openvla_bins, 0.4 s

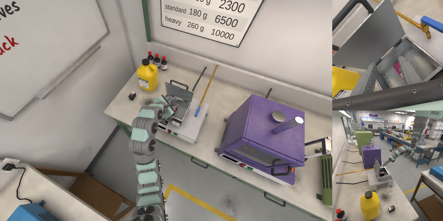R 38 -50 784, 40 -26 88, 60 80 -4, 46. Camera 946, 0 -47 -88

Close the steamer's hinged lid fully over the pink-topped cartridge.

127 114 107 150 123 181 107
